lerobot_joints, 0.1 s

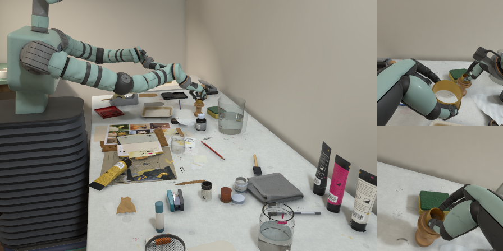R joints 75 8 -31 43 33 -66 89, 736 -6 87, 18 38 -91, 92 -39 2, 8, tips 15 30 102, 12 64 104, 5 38 53. L joints 55 55 -42 107 56 -54 111, 601 107 173, 19 -74 -64, -97 -25 0, 28, tips 12 -11 104, 12 -66 105, 5 -37 53. Torso joints 199. Base. Camera 293 -1496 575, 24 90 -37, 97 -26 0
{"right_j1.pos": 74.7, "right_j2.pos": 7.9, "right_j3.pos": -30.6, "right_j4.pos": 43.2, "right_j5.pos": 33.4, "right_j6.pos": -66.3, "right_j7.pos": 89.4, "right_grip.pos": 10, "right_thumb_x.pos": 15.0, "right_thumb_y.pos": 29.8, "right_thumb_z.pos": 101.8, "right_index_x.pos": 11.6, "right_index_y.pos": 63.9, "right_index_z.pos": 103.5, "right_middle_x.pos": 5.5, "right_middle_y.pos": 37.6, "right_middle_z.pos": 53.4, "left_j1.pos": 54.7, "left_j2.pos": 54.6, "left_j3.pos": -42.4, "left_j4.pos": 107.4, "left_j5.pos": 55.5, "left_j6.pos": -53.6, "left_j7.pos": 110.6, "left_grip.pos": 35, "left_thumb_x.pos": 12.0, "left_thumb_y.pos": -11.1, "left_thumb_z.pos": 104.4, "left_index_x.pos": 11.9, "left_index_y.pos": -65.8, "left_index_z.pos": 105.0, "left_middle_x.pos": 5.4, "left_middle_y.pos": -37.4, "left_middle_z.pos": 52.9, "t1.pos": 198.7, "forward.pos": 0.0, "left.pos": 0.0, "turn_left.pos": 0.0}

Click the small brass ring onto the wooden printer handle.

{"right_j1.pos": 72.7, "right_j2.pos": 8.2, "right_j3.pos": -31.9, "right_j4.pos": 46.7, "right_j5.pos": 30.2, "right_j6.pos": -66.5, "right_j7.pos": 91.8, "right_grip.pos": 0, "right_thumb_x.pos": 19.1, "right_thumb_y.pos": 66.8, "right_thumb_z.pos": 75.8, "right_index_x.pos": 24.9, "right_index_y.pos": 10.1, "right_index_z.pos": 65.1, "right_middle_x.pos": 5.5, "right_middle_y.pos": 37.8, "right_middle_z.pos": 53.0, "left_j1.pos": 54.7, "left_j2.pos": 54.6, "left_j3.pos": -42.4, "left_j4.pos": 107.3, "left_j5.pos": 55.6, "left_j6.pos": -53.6, "left_j7.pos": 110.6, "left_grip.pos": 16, "left_thumb_x.pos": 14.0, "left_thumb_y.pos": -33.2, "left_thumb_z.pos": 100.3, "left_index_x.pos": 14.5, "left_index_y.pos": -45.4, "left_index_z.pos": 100.4, "left_middle_x.pos": 5.4, "left_middle_y.pos": -37.4, "left_middle_z.pos": 52.8, "t1.pos": 198.6, "forward.pos": 0.0, "left.pos": -0.1, "turn_left.pos": 0.0}
